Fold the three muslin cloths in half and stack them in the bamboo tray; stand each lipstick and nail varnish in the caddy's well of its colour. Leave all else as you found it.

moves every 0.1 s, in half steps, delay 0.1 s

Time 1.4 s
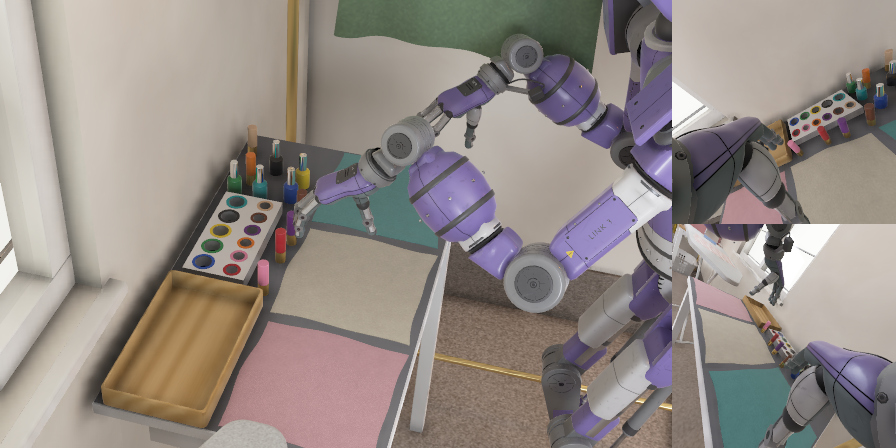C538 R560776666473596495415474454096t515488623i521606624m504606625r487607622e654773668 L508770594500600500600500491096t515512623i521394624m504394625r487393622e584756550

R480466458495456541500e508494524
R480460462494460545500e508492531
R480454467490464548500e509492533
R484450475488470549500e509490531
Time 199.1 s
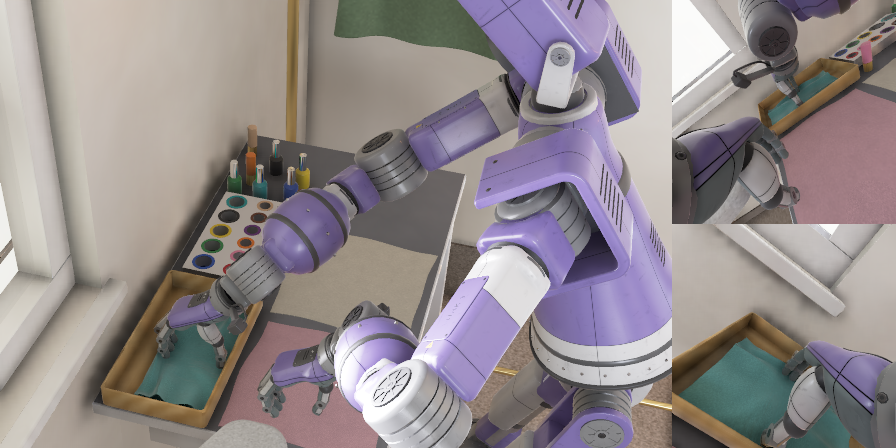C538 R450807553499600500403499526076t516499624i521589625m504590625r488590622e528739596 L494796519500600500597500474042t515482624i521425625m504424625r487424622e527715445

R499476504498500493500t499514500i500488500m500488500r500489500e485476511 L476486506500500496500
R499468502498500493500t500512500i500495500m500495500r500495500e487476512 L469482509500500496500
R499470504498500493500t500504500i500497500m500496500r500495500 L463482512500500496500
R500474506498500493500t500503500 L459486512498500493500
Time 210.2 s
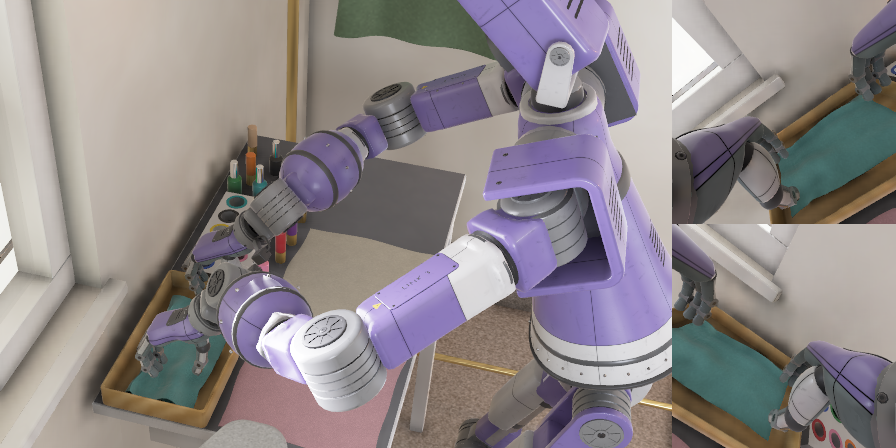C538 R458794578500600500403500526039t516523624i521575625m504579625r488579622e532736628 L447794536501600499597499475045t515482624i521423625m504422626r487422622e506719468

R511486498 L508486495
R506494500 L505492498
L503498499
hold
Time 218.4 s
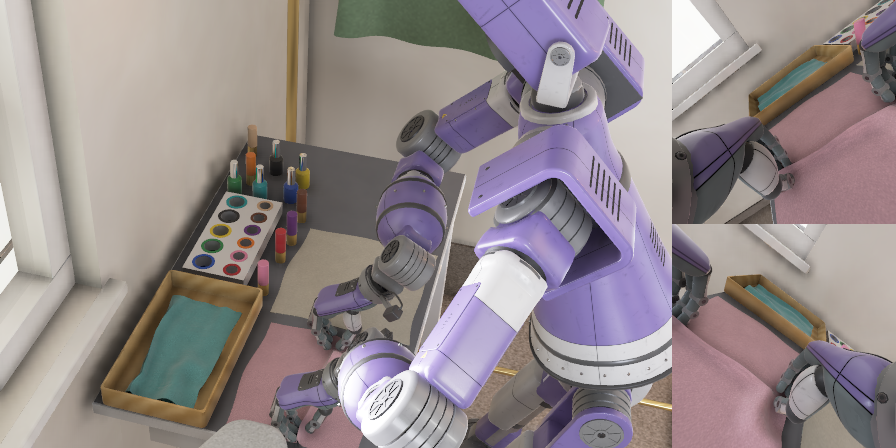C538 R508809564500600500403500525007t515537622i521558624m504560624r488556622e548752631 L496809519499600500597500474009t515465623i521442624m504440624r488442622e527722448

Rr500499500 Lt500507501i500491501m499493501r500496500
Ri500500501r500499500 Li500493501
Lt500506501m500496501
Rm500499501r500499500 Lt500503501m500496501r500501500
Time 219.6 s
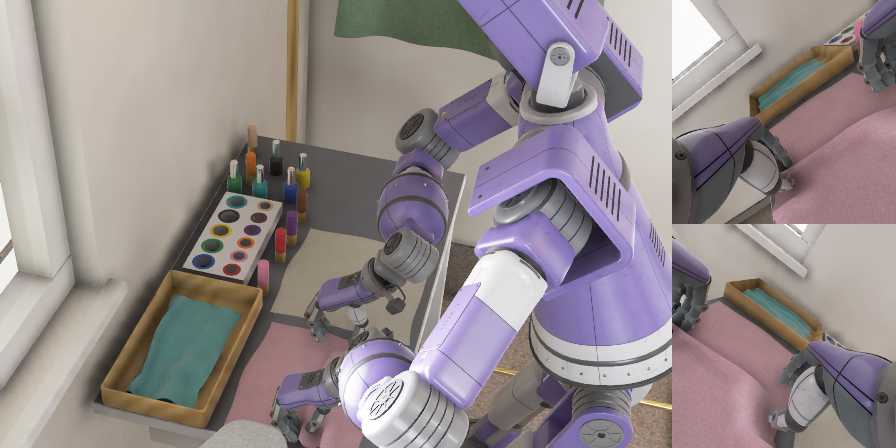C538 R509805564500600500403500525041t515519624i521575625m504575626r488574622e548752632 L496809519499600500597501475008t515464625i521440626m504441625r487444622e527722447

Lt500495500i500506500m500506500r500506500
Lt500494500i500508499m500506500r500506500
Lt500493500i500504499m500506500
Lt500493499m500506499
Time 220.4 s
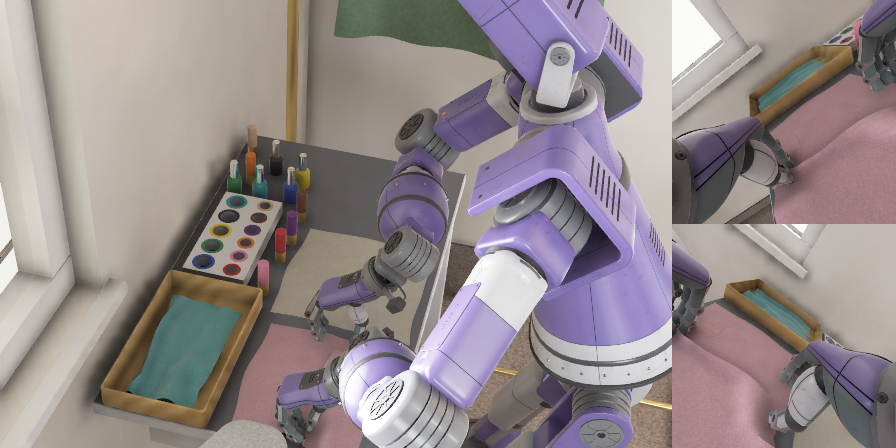C538 R509804563500600500403500525042t515518625i521575625m504575626r488576622e548752632 L496808519499600500597501474000t515460626i522446626m504448626r487453622e527722447

Li498516494
hold
hold
R500504500 L500502500
R503506499 L501500498
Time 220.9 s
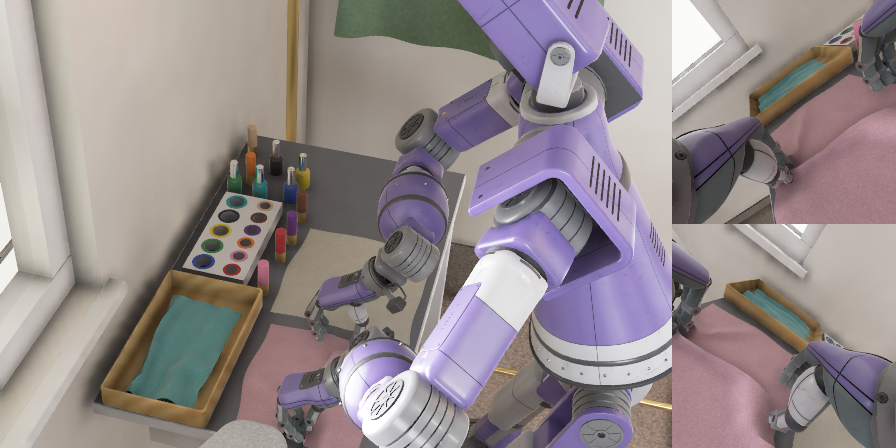C538 R509805563500600500403500525042t515518625i521575625m504575626r488576622e548752632 L496808519499600500597501474000t514459626i521446627m504448626r487453622e527722447

R503510497 L501496498501500498500
R504514495 L500492500
R501514496 L500488500
R501512496499502497500 L500488500
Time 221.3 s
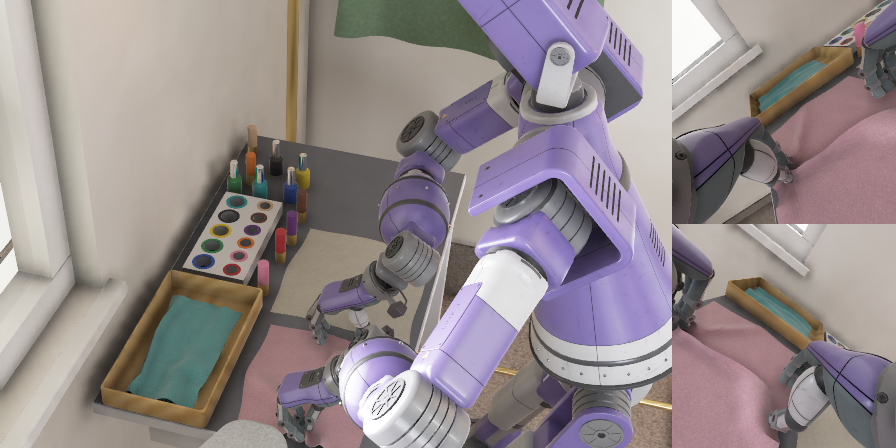C538 R510807563500600500403500525042t515518625i521575625m504575626r488576622e549753631 L497807519500600500597500475000t514459626i521446627m504448627r487453622e528721447

R503510497 L500490500
R503508497
L500498500
hold
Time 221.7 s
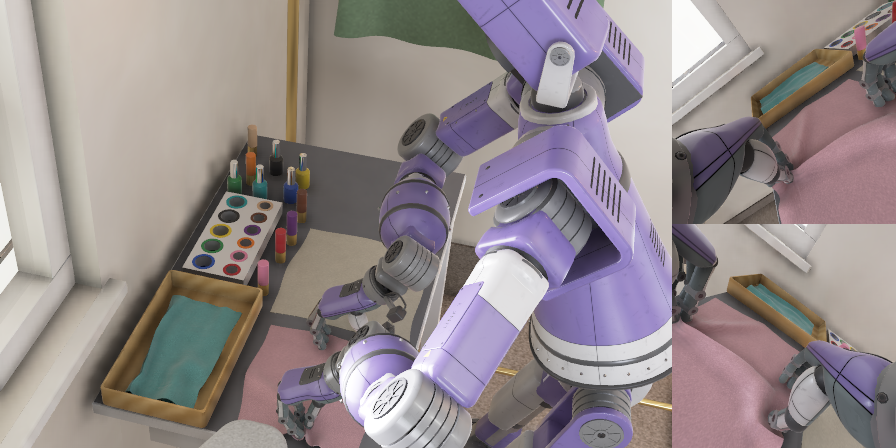C538 R510809562501600500404501526042t515518625i521575625m504575626r488576622e549754630 L497806519500600500597500474000t514459626i521446627m504448627r487453622e528720446

hold
hold
R500502500
R500504500
Rm499500500
R500504500m499500500
hold
Rm500501500
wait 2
Rt500506500i500495500m500496500r500495500
hold
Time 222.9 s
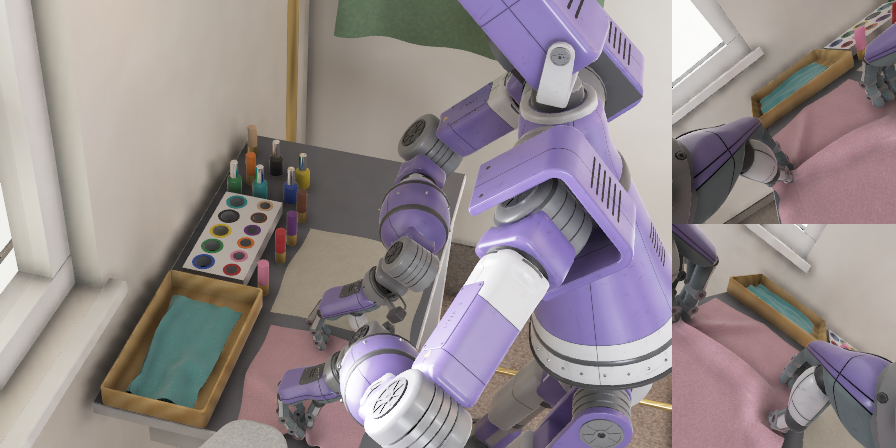C538 R510809562501600500403501526042t515518625i521575625m504575625r488576622e549754630 L497806519500600500597500474000t514459626i521446627m504448627r487453622e528720446

Ri500495500m500496500r500495500
R502506501t500506500i500494500m500496501r500495500
Ri500493500m500496501r500495500
R502504501t500506499i500498499m500495500r500495500
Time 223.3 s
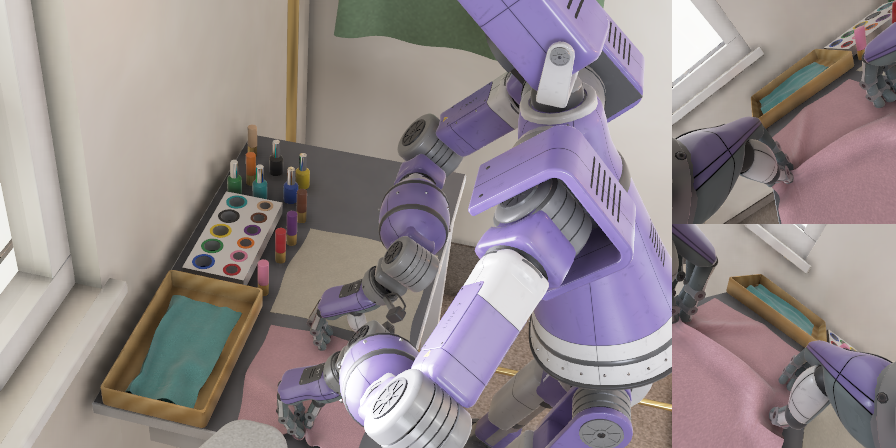C538 R510809562500600499404501526035t515523625i521573626m504571625r488570622e549754630 L497806519500600500597500474000t514459626i521446627m504448627r487453622e528720446

Rt500507499i500499499m500494499r500495500
Rm500498500r500495500
R504504500r500495500
Rt500503500r500495500
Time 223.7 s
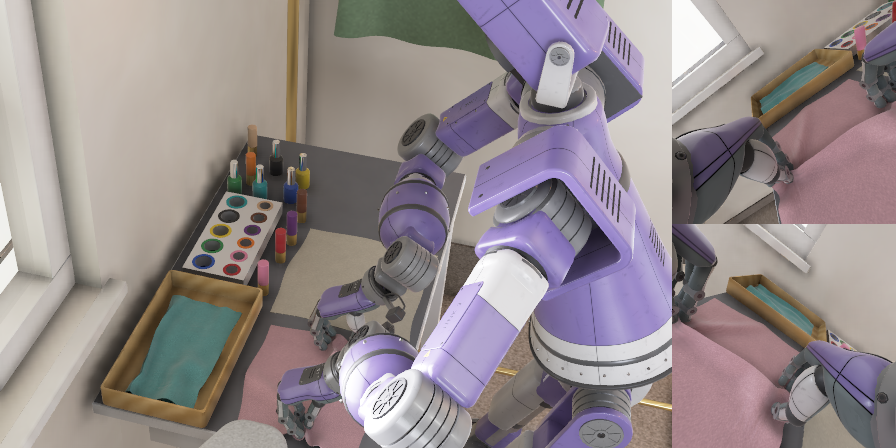C538 R510809562500600500403500526025t515529624i521570625m504568626r488564622e549754630 L497806519500600500597500474000t514459626i521446627m504448627r487453622e528720446

Rr500495500
Rt500503500m500499499r500495500
Rt500503500r500495500
Rt500503500r500495500
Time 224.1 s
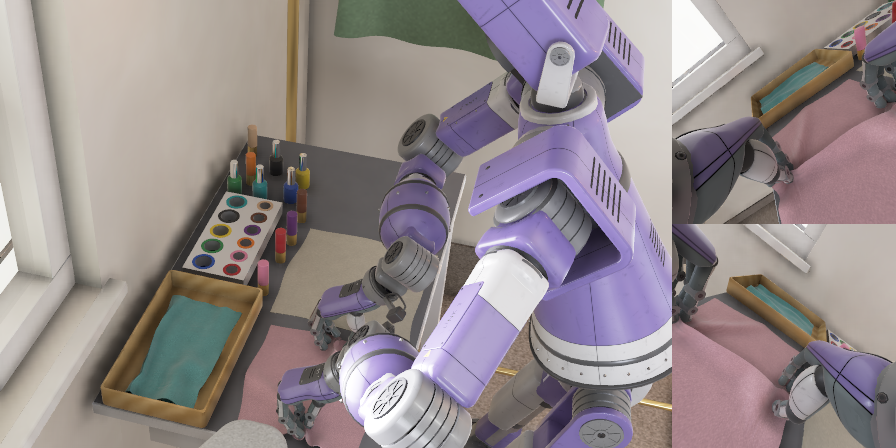C538 R510809562500600500403500526022t515533624i521571625m504569626r488557622e549754630 L497806519500600500597500474000t514459626i521446627m504448627r487453622e528720446

R502504501500500500500t500503500m501500500r500494500
Rt500504500r500494500
Rr500495500
Rt500505500
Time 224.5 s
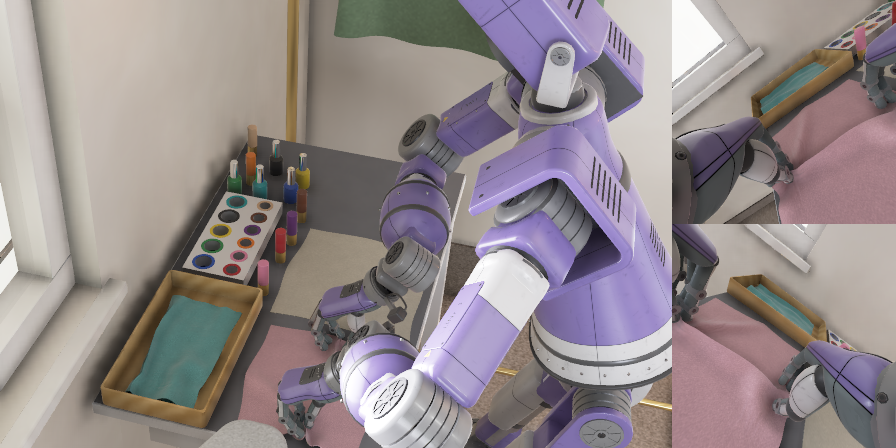C538 R511809562500600500403500526021t515534624i521571625m504569625r487550622e549754630 L497805519500600500597500474000t514459626i521446627m504448627r487453622e528720446

Rt500505500m499500500
Rt500506499i500501500
Rt501508497i500496499m500498499r500517500
R497504503t502516494i500491498m500495499
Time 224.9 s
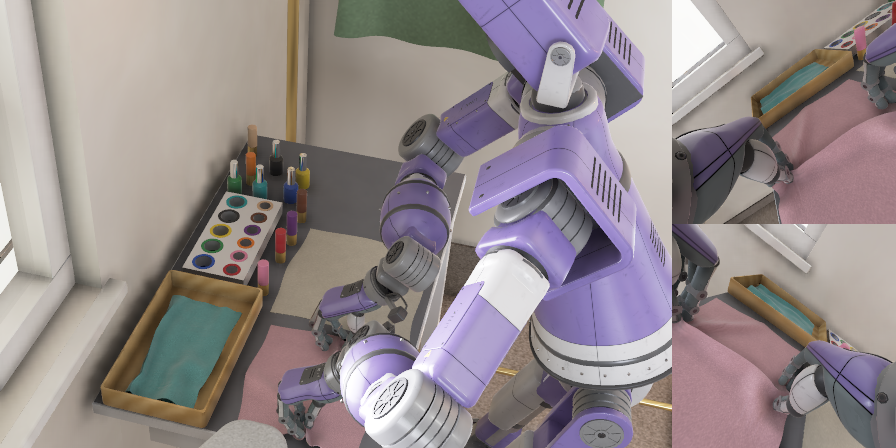C538 R511809562501600499403501526019t515536625i521571625m504569625r487547622e549754630 L497805519500600500597500474000t514459626i521446627m504448627r487453622e528720446

R497502503t502521491i500488497m500493498
Rt501515494i500492498m500495499
R502502501t501508496
R500504500
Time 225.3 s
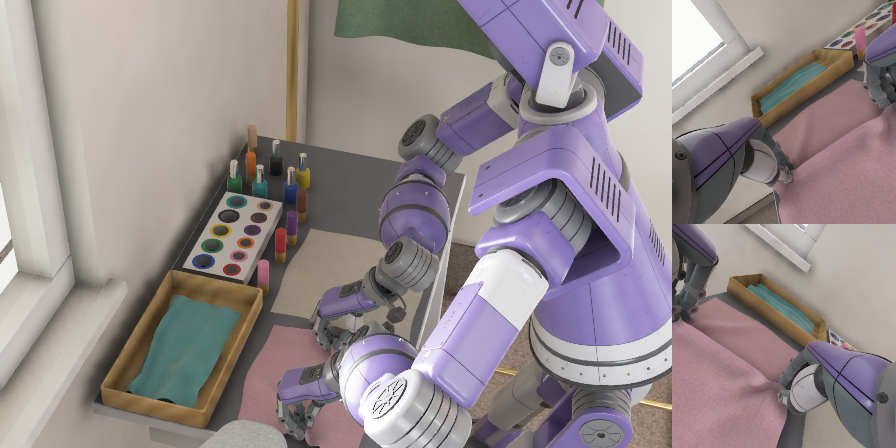C538 R510809562501600500403501526000t516550620i521564624m504565624r487564622e549754630 L497806519500600500597500474000t514459626i521446627m504448627r487453622e528720446

R500504500
hold
hold
hold
R500504500
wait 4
Rt501508497
hold
hold
Rm500498500
R500502500i500494499
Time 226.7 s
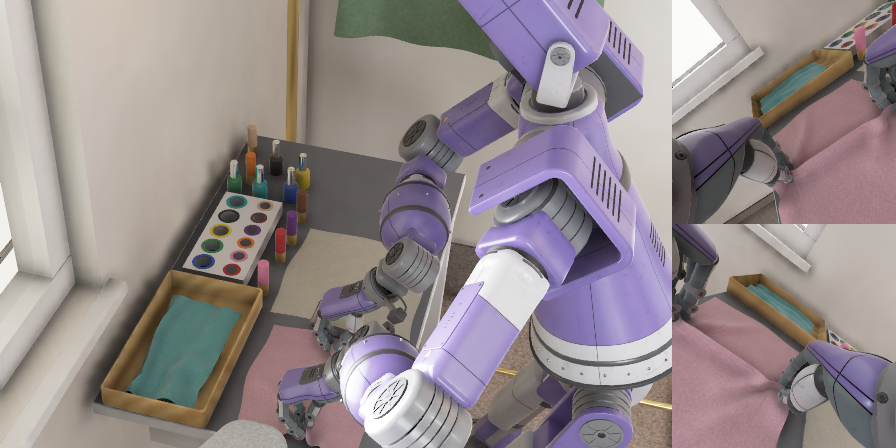C538 R510809562500600500403500526000t516550621i521564624m504565624r487564622e550754630 L497806519500600500597500474000t514459626i521446627m504448627r487453622e528720446

Rr500499500
R500504500m500497499
Rt501509496
hold
hold
Ri499494498
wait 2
R500496500t501508497i500494499 L500496500
R500490500 L499494502t503477491
R498482499t501507497 L499488504
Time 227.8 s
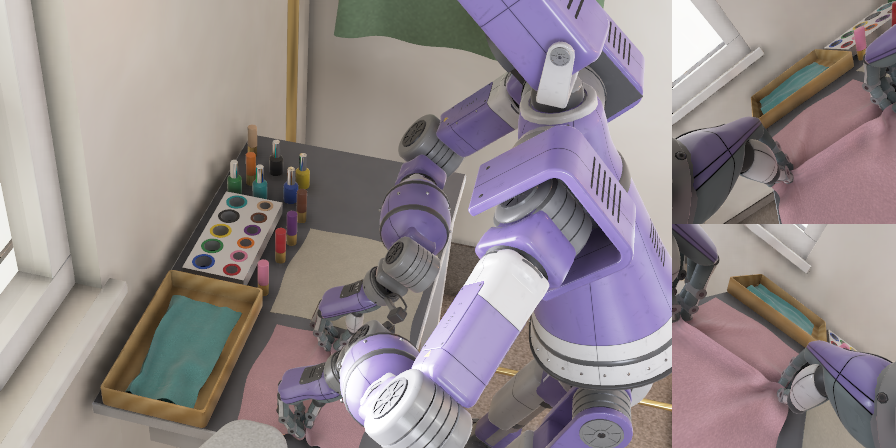C538 R510808562500600500403500526000t516550621i521564624m504564624r487563622e550754630 L497805519500600500597500474000t514459626i521446627m504448627r487453622e528720446

R498474499r500499500 L499484504
R498468499m500497500 L499480504500502500500
R498466499 L496476505i499515494
R496466500 L493474506
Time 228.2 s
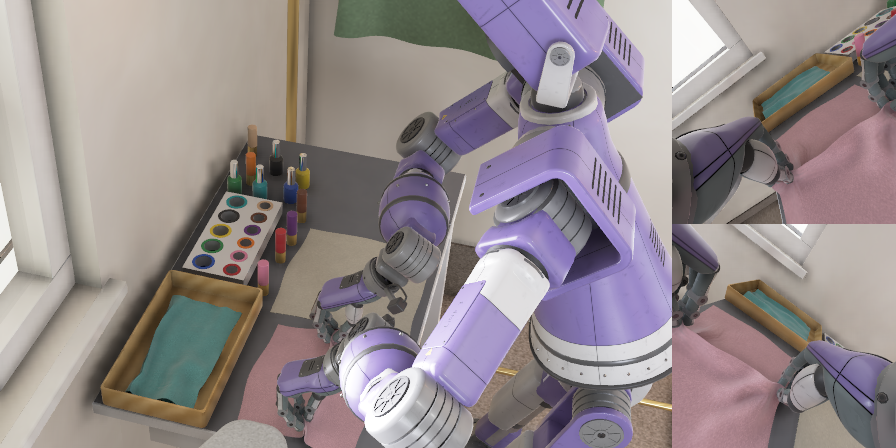C538 R510803562500600500403500526000t516550621i521564625m504564624r487562622e549753630 L496802520500600500596500474000t514459626i521447627m504448626r487453622e528719446

R492466503t501508497m500497499r500499500 L493472506t503477492
R492466505i500493498e483484506 L492470505
R489466507 L490468505
R488466504 L488466504i499516494
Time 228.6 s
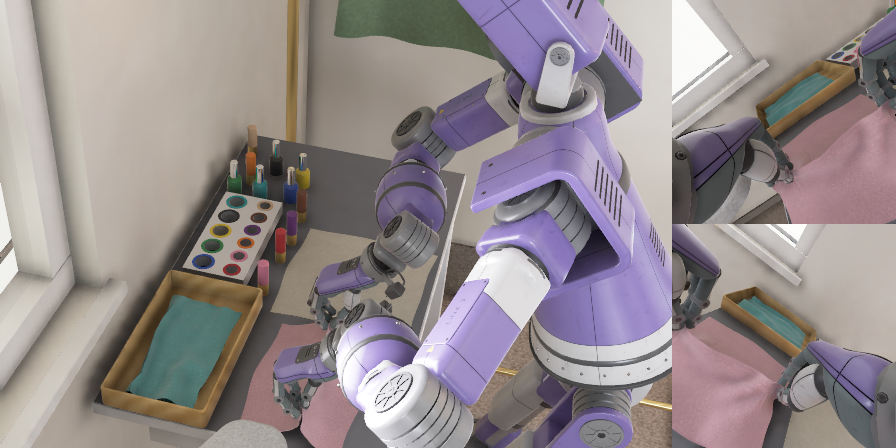C538 R509796563500600500403500526000t516550621i521564625m504563625r487561622e546751631 L495795521500600500596500474000t514458626i521446627m504448627r487453622e528717445

R485466505 L487466506
R487468506 L486468508
R485470507 L485470507
R483470506 L483470506
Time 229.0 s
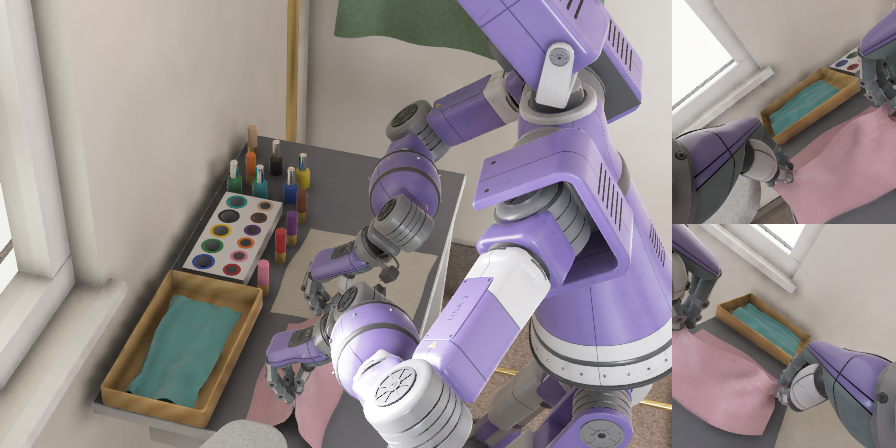C538 R506789564500600500403501526000t516550621i521564625m504563625r487561622e544748632 L492789522500600500596500474000t514459626i521446627m504448627r487453622e527714445

R482468508 L480468507
R480468507 L480470507
R477470509e485478507 L479470509
R477474509 L477472509
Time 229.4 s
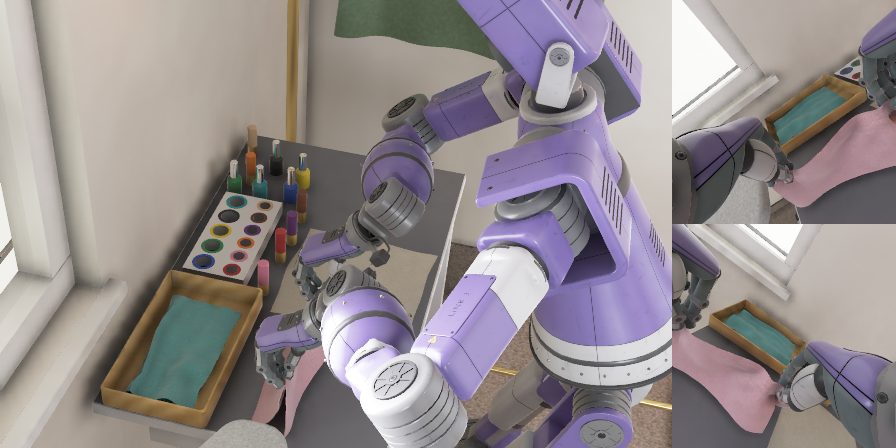C538 R502782566500600500403501526000t516550621i521564625m504563625r487561622e541745633 L488782523500600500596500474000t514459626i521446627m504448627r487453622e526712445

R475476510 L476474508
R475480510 L475480510e483490511
R473482509 L475484510
R473488509 L470488510
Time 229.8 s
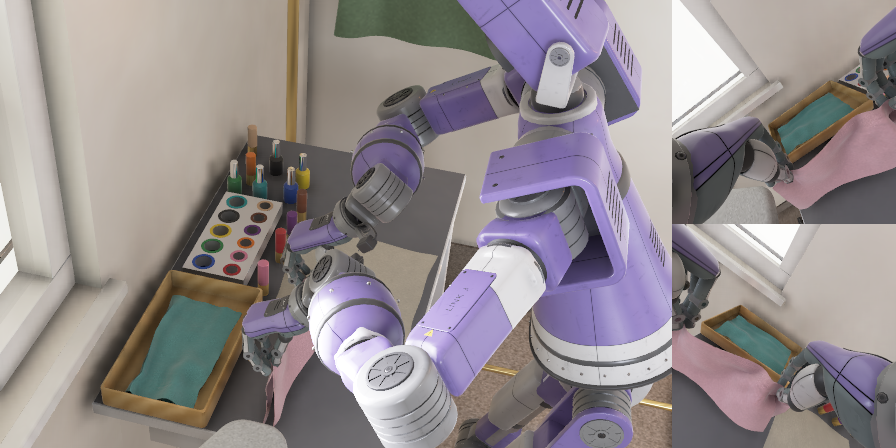C538 R497778568501600500403501526000t516550621i521564625m504563625r487561622e539741634 L483777525500600500596500474000t514459626i521446627m504448627r487453622e524711446

R470490510 L470490510
R468490511 L468490511
R468490511 L468490511
R470494510 L469494509
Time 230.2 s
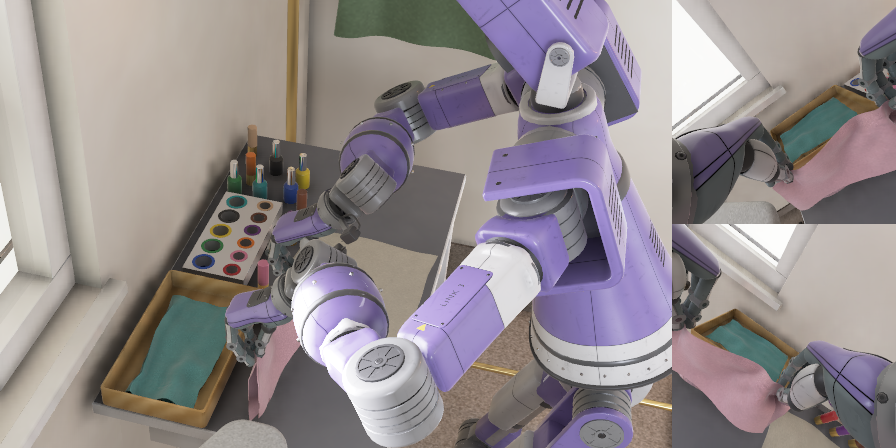C538 R490775570501600500403501526000t516550621i521564625m504563625r487561622e537739635 L477775527500600500596500474000t514459626i521446627m504448627r487453622e520710449

R473498509 L473498509
R478498507 L480498507
R487498506 L488498504
L493500502
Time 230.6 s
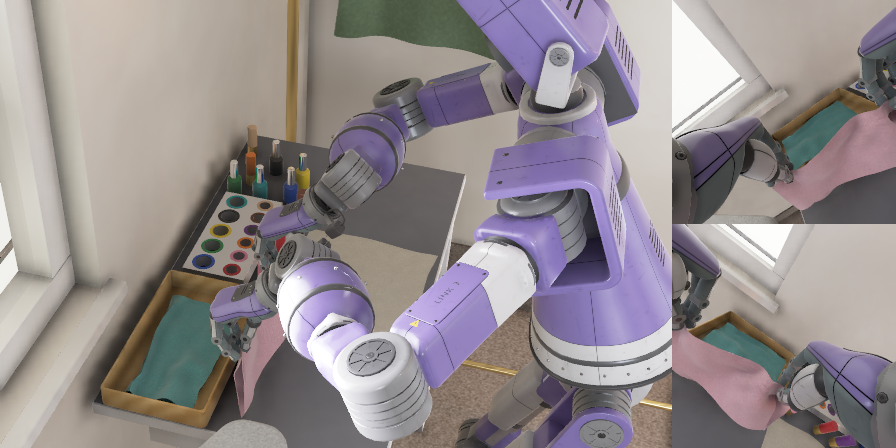C538 R485775571501600500403501526000t516550621i521564625m504563625r487561622e536738635 L472774529500600500596500474000t514459626i521446627m504448627r487453622e518711451

R497500501
hold
L500500500
hold
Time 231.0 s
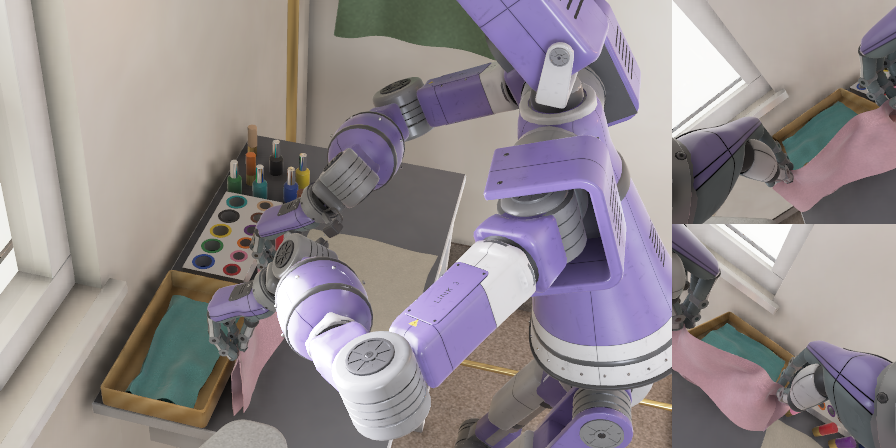C538 R485775572501600500403501526000t516550621i521564625m504563625r487561622e536738635 L471774529500600500596500474000t514459626i521446627m504448627r487453622e517711451

hold
hold
hold
hold
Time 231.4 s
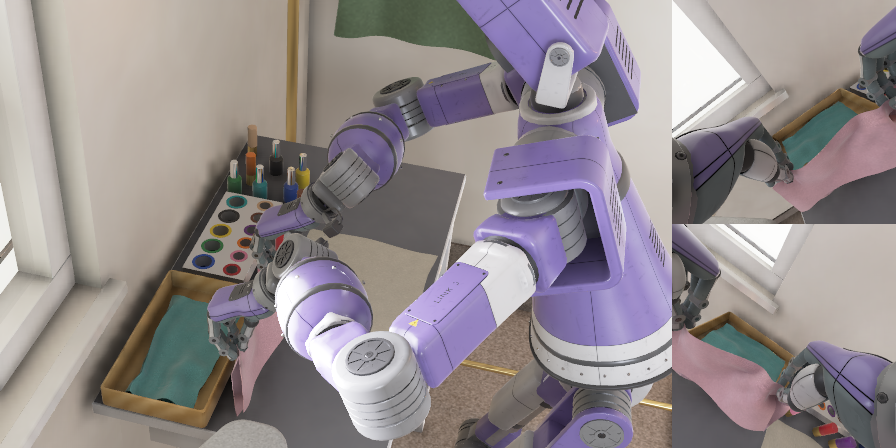C538 R485775571500600500403501526000t516550621i521564625m504563625r487561622e536738635 L471774529500600500596500474000t514459626i521446627m504448627r487453622e517711451

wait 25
R500506500500498500500e499494502 L500506500
R497514501 L498512499
R495522502 L496522500
R494528504 L493526502
R490528505502500501500 L489528502
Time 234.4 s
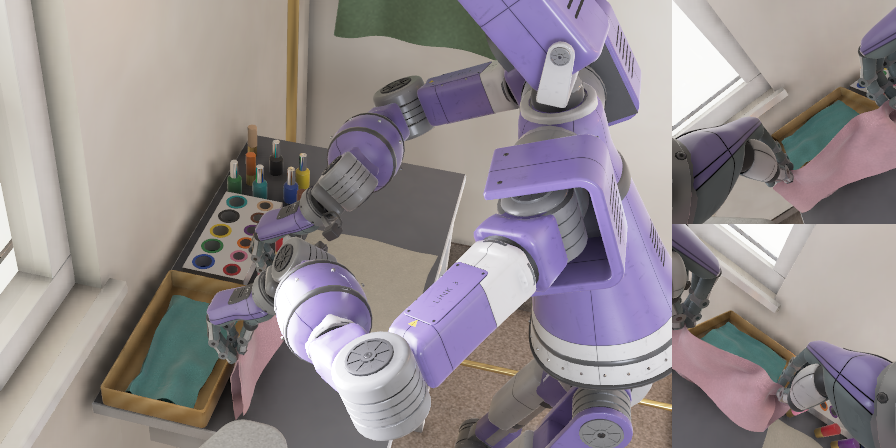C538 R484777572501600500403501525000t516550621i521564625m504563625r487561622e537738635 L471777529500600500596500474000t514459626i521446627m504448627r487453622e517712452

R485528505501500503500 L486528503499498502500
R481526504500500504500 L481526504500498504500
R478524507502500505500 L479524505500500504500
R474520507502500507500 L474520507502500505500
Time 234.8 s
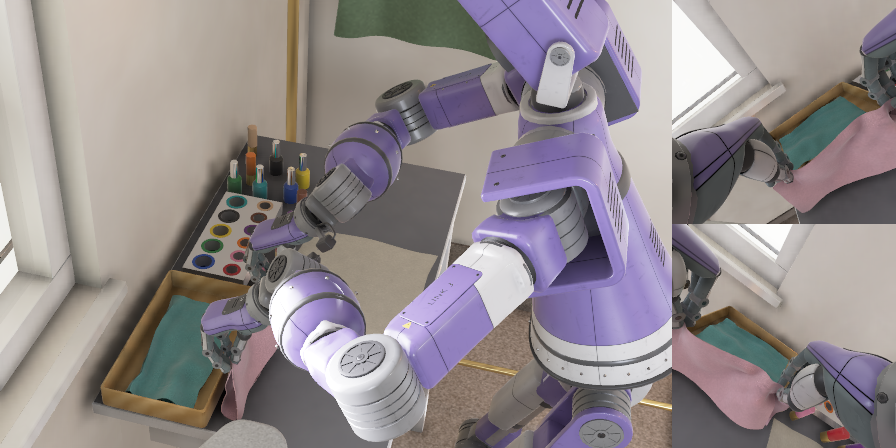C538 R482782572500600500403499525000t516550621i521564625m504563625r487561622e538739635 L468782530500600500597500474000t514459626i521446627m504448627r487453622e516714454

R471518508502500507500 L471518508502500507500
R469518508502500507500 L469518508502500507500
R469518508502500507500 L469518509502500507500e488508515
R471518508502500507500e495498496 L469518508502500507500e488506515
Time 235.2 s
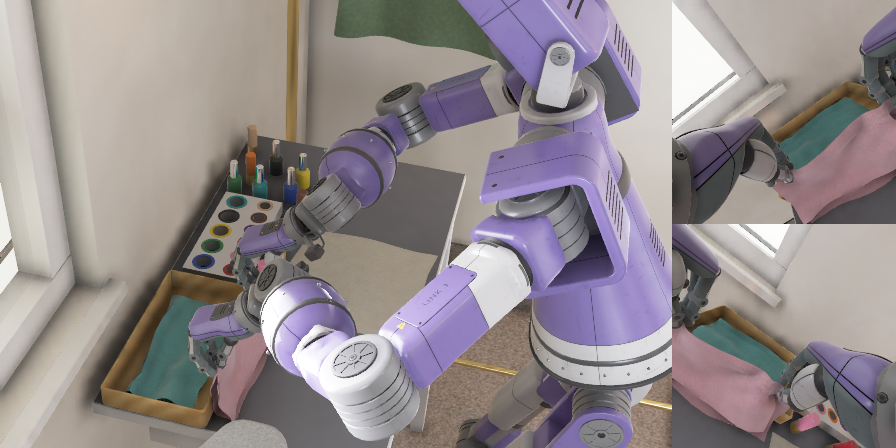C538 R475787574495600502403494525000t516550621i521564625m504563625r487561622e538740634 L462787531495600501596505474000t514459626i521446627m504448627r487453622e514717457

R471518508502500507500 L471518508502500507500i499516494
R471516508502500507500 L472518506502500507500
R472520506500500506500 L471520508502500507500
R471518508502500507500 L471518508502500507500
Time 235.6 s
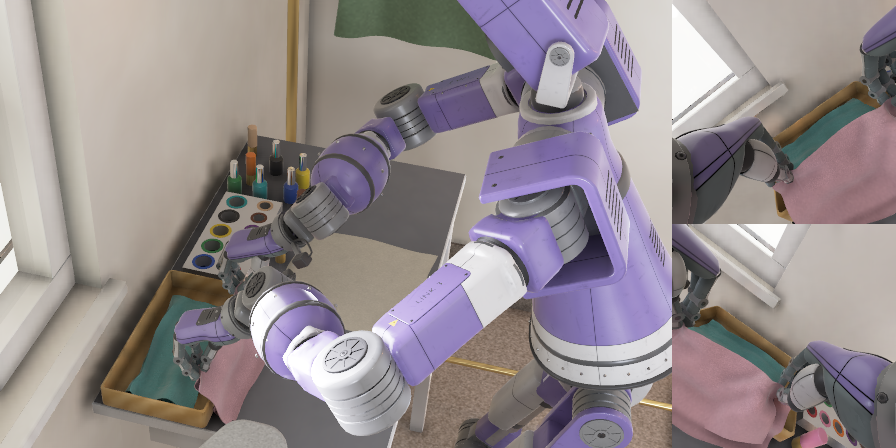C538 R470790576491600503404490525000t516550621i521564625m504563625r487561622e537740633 L456790533491600502596509474000t514459626i521446627m504448627r487453622e512719460

R471518508502500507500 L471518508502500507500
R473518509 L474518507502500505500
R471518508500500504500 L471518508502500505500
R471518508502500507500 L471516508502500505500
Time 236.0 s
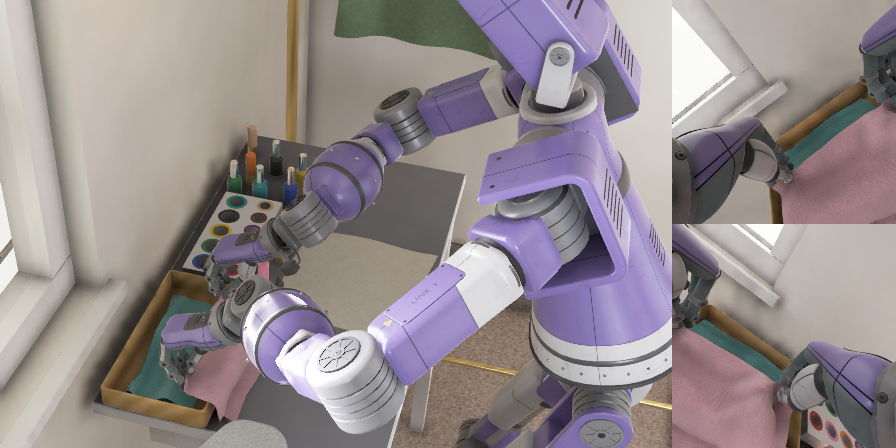C538 R463795578486599504404486525000t516550621i521564625m504563625r487561622e537741631 L449794535486599503596514474000t514459626i521447626m504448627r487453622e511722463

R471518508502500507500 L471518508502500505500
R471518508 L471518508502500505500
R469516508500500504500e490496488 L469516508502500505500
R469514508500500504500 L469514509500500504500
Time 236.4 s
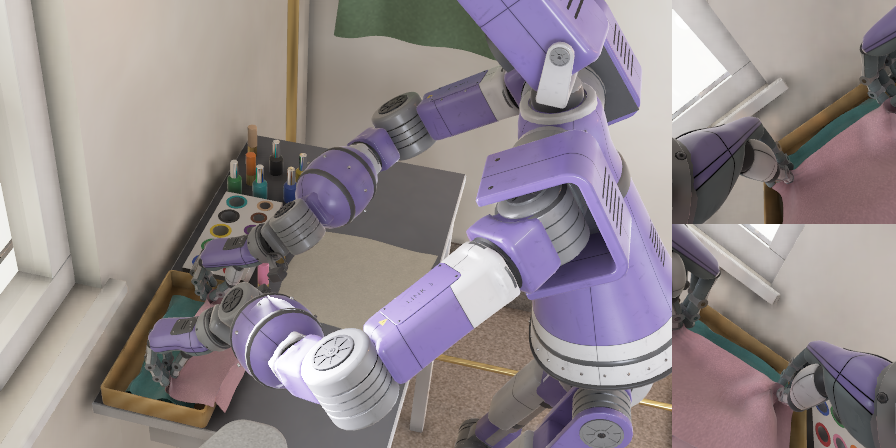C538 R457798579483598505405482525000t516550621i521564625m504563625r487561622e536742629 L444798536484599504595517475000t514459626i521447626m504448627r487453622e509726467

R469514509 L469514509
R469514509501500503500 L469514509501500503500e488504525
R469516508 L469514508
R474514507 L473514505
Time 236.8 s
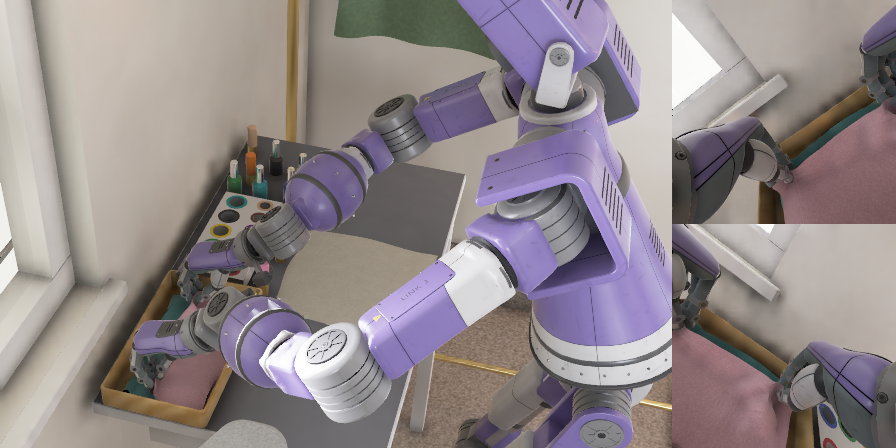C538 R450801581481598505405480525000t516550621i521564625m504563625r487561622e534741625 L436801538481598505595519475000t514459626i521447626m504448627r487453622e507727472

R479514505 L479516505499500502500
R485510505 L485510505
R490508503 L490508505
R495504502
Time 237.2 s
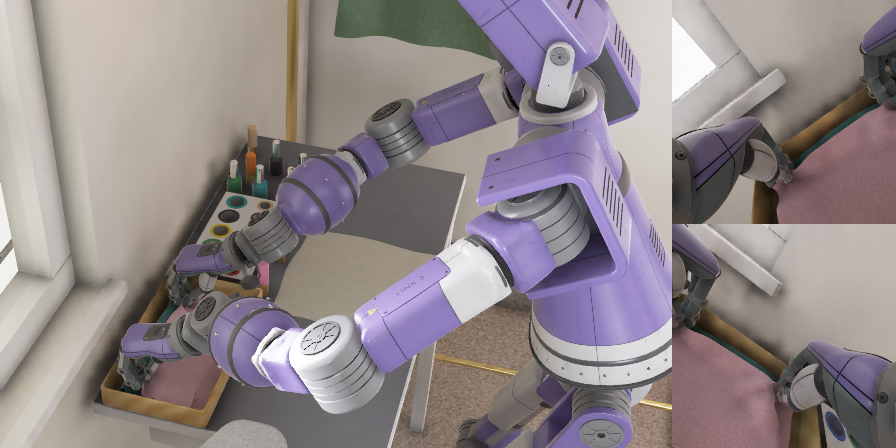C538 R446804582480598506405480525000t516550621i521564625m504563625r487561622e533741622 L432804539480598505595521475000t514459626i521447626m504448627r487453622e506729476

hold
hold
Rm500497499
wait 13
R497500501 L496500500
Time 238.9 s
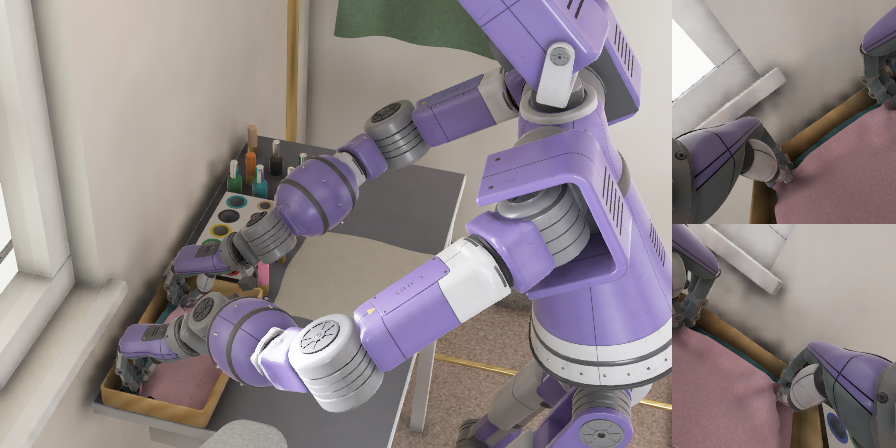C538 R445805582480598506405479525000t516550621i521564625m504563625r487561622e533741621 L431804539480598505594521475000t514459626i521447626m504448627r487453622e505729477

R495500502 L491500501
R492498503 L489500500
R492498503 L489500500
R492500503 L491500501
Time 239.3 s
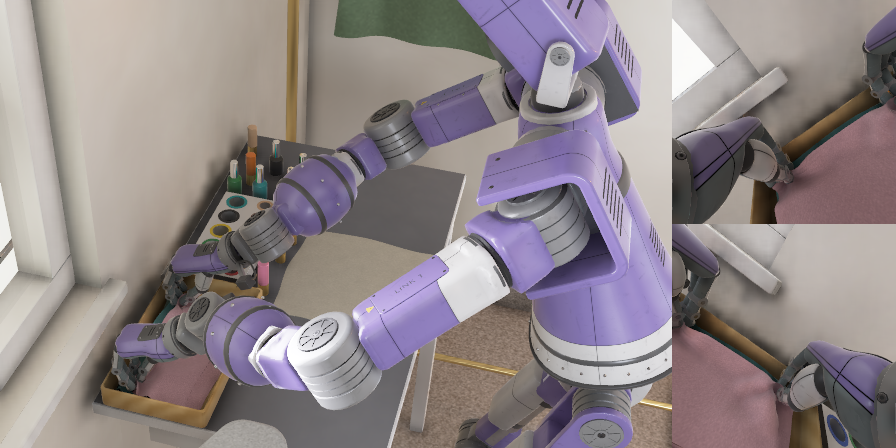C538 R444805583480598506405479525000t516550621i521564625m504563625r487561622e533741621 L429804540480598505594521475000t514459626i521447626m504448627r487453622e505729478

L493500502
hold
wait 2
Rt500505497i499494498m500498499 Lt502480493i499513495m500507497r500498500
R502498501t499493501i499498500m500501500r500504500 L503498499t501495497i500501498m500497498r500493500
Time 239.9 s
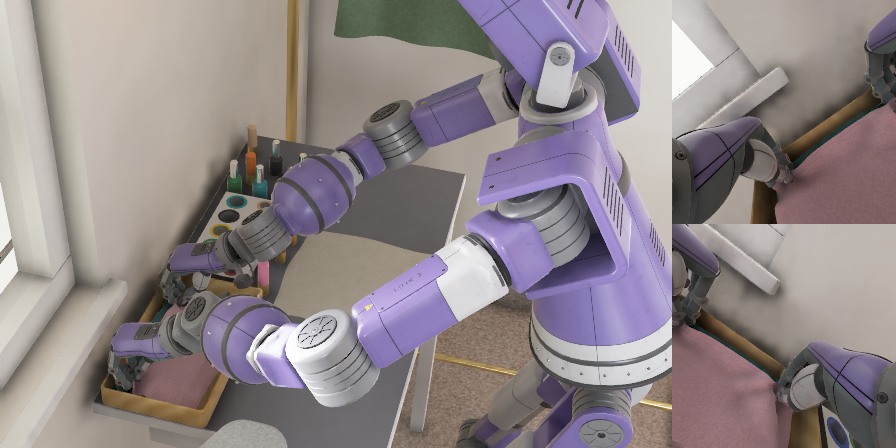C538 R443805583480598506405479525000t516550621i521564625m504563625r487561622e532741621 L428804540480598505594521475000t514459626i521447626m504448627r487453622e504729479

R504496500t499479503i500504501m500505501r500508500 L505496498t501511499i500489500m500487499r499483501
R504494500t499475503i500506501m500507501r500509500 L505496498t501513499i500489499m500483499r500482500
R504492500 L504492500t501520499i500485499m500485500r501488500
R504488500 L504488500t500511499i500491499m500492500r501492499
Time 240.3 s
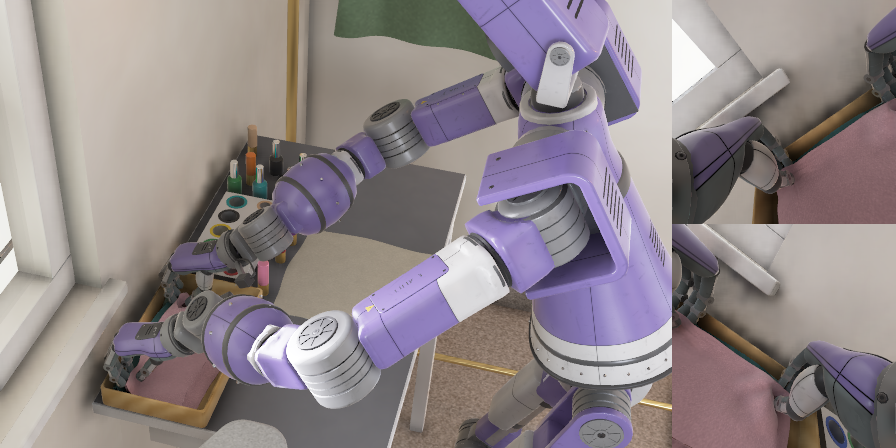C538 R444804583480598506405479525019t515533624i521567625m504567625r487568622e533741621 L429804540480598505594521475012t515465625i521439626m504438625r487438622e505729478

R503480499499500497500 L503480499500500496500t500506500i500495500m500496500r500495500
R503476499498500493500 L503476499499500491500m500499500
R506470496498500489500 L504470500496500488500m500501500
R510468497497500486500e489476513 L510468497495500485500t500499500m500501500
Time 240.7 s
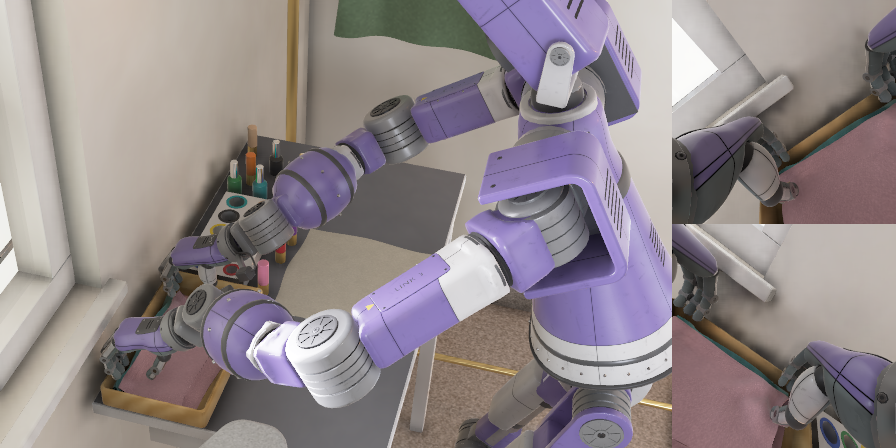C538 R444801583481598505405480525031t515524624i521570626m504570625r487571622e532739623 L430801539482598505595519475032t515477624i521430625m504429625r488431622e504726476

R514466497495500485500 L514466497497500486500
R519472496495500485500 L519470494497500486500
R524478494496500488500 L524476494496500488500e496472488
R524482492497500490500 L524482494497500490500e498476489
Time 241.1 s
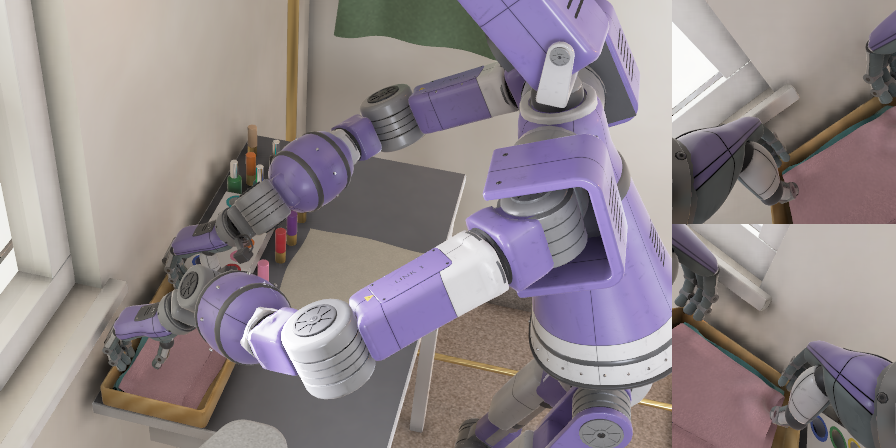C538 R447795582491600503404490525031t515524624i521570626m504570625r487571622e531735626 L432794539491600503596509474031t515476624i521430626m504430625r487430622e503720474

R519488494497500490500 L521490495497500490500
R514494497499500491500 L515494495497500490500
R507498498498500493500
hold
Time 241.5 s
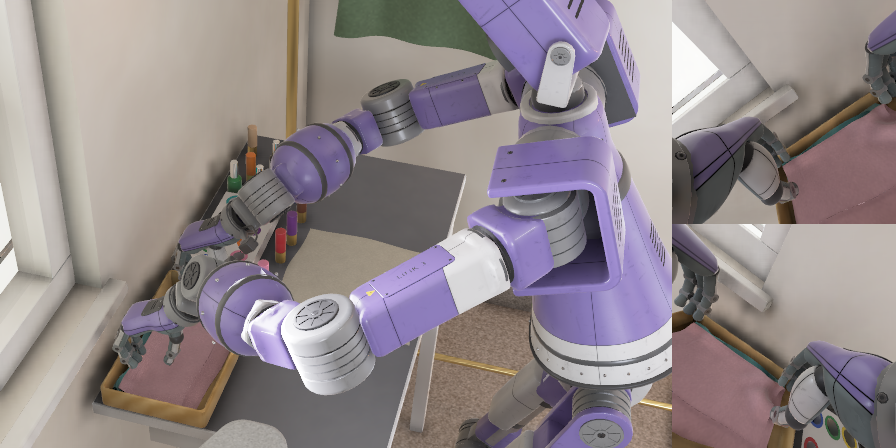C538 R452791581499600501403499525031t515524624i521570626m504570625r487571622e531734628 L438791537499600500597501474031t515476624i521430626m504430625r487430622e502716473

hold
hold
R512500496t500495500i500505500m500505500r500505500 L511498498t500505500i500495500m500495500r500494500
R526498493 L526498493
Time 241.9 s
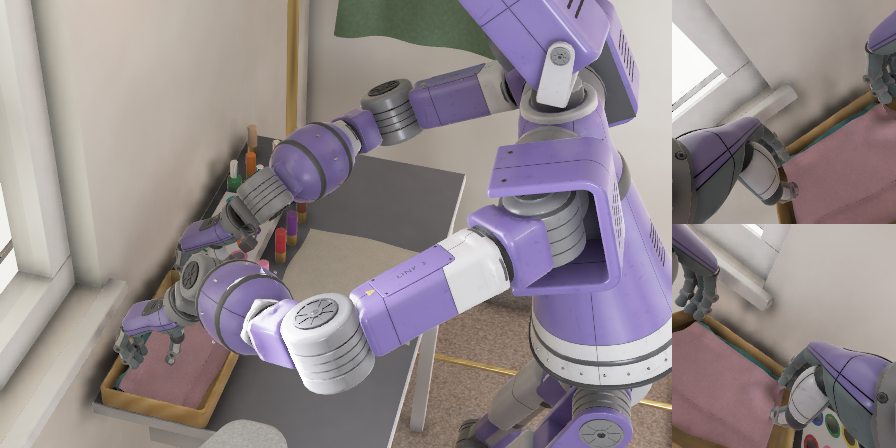C538 R453791581500600500403500525031t515524624i521570626m504570625r487571622e531734627 L438791537500600500597500474031t515476624i521430626m504430625r487430622e502716473

R545496489 L543496488
R555494485 L554496486
R564496484e517510523 L564496484
R568496483e517508523 L568496483
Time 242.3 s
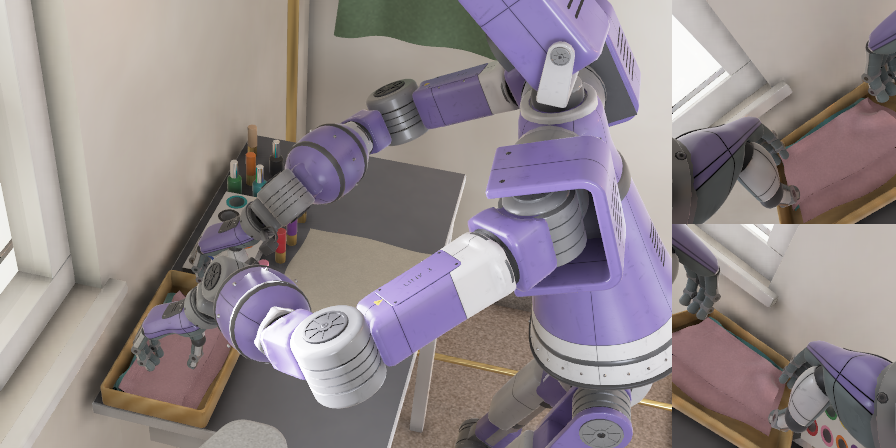C538 R462790578500600500403500525041t515519624i521575626m504575625r487575622e533736631 L447790535500600500597500474041t515481624i521425626m504425625r487424622e505716467

R570496484e518510520 L568496483
R568498485e518514513 L568498485
R567500487e517514513 L567500487
R563500492e517512513 L566500491
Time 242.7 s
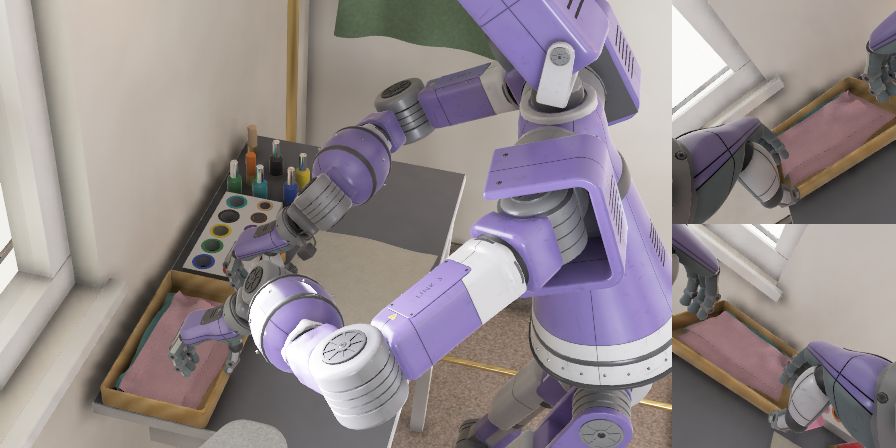C538 R476789575499600500403500525041t515519624i521575626m504575625r487576622e537738635 L462789532499600500597501474041t515481624i521425626m504425625r487424622e511716459

R565500499e521512517 L567500498
R567500510e528510523 L572500508
R571504523e532508534 L575504522
R567504532 L570502531
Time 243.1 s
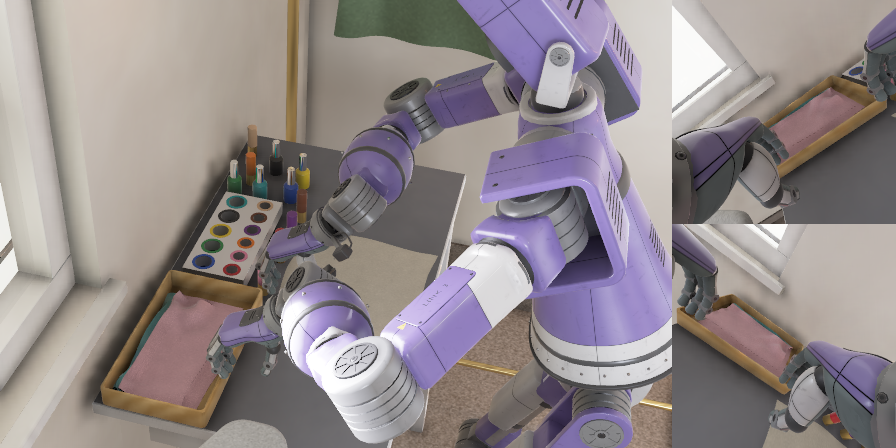C538 R490789576500600500403500525041t515519624i521575626m504575625r487576622e542741639 L476789532499600500597501474041t515481624i521425626m504425625r487424622e515716455

R559504537 L563504537
R553502541 L555502542e482520532
R545504545 L547504546
R540504552 L542504552
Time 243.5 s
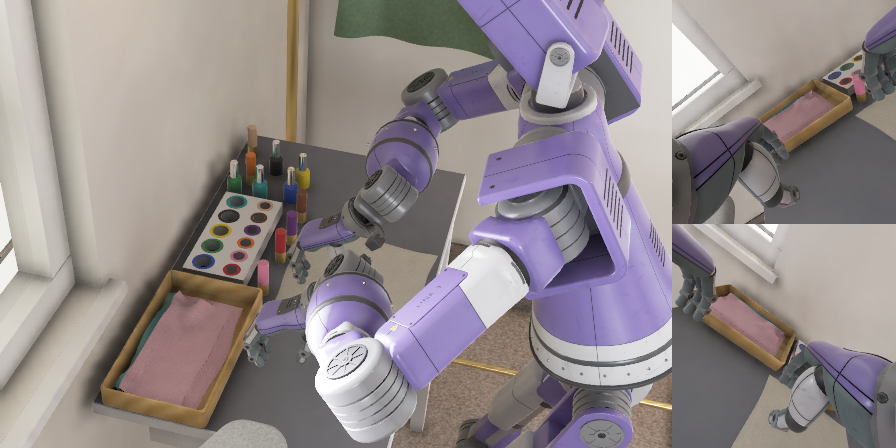C538 R502790584500600500403500525041t515519624i521575626m504575625r487576622e550741648 L488790540499600500597501474041t515481624i521425626m504425625r487424622e514721459

R538506557 L541506556
R537506561e551476551 L539506562
R537508565e555470553 L537508565e476534570
R534508568502502501500e560466551 L536510567
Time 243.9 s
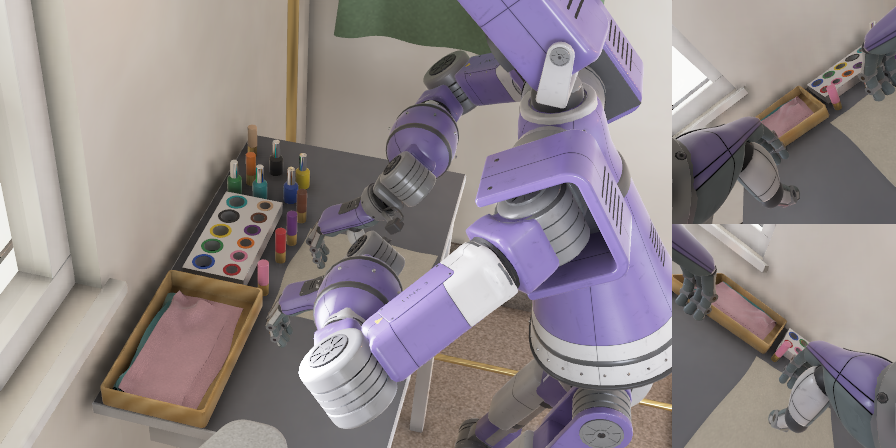C538 R510791596500600500403500525041t515519624i521575626m504575625r487576622e561738659 L497791552500600500597500474041t515481624i521425626m504425625r487424622e509728470

R536510569 L534508568
R534512568 L535512567
R532512568 L533512566
R529514564 L531514565e498530574
